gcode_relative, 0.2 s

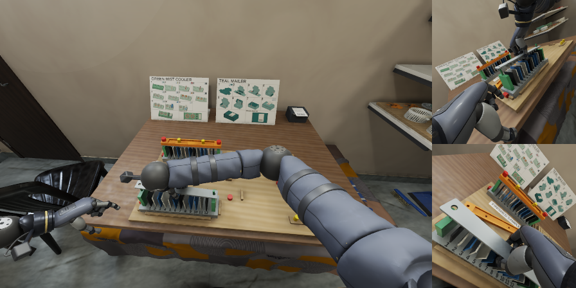R 471 69 916, -13 -3 -99, 96 -26 -12, 4, tips 16 33 125, 15 62 126, 6 44 71, -10 40 64, -21 39 58. L 436 316 882, 2 -43 -90, -69 65 -32, 47, tips 15 -4 124, 15 -88 126, 6 -43 74, -10 -40 66, -22 -39 59. Base. Head -10 41. Camera 133 -14 1437, 74 -13 -66, -18 -98 0

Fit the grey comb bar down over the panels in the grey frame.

T1 G91 G1 X0.3 Y0.2 Z-2.6 A-0.8 B0.2 C-0.1 S2.3
T2 G91 G1 X0.0 Y0.0 Z0.0 A0.0 B0.0 C0.0 S46.7
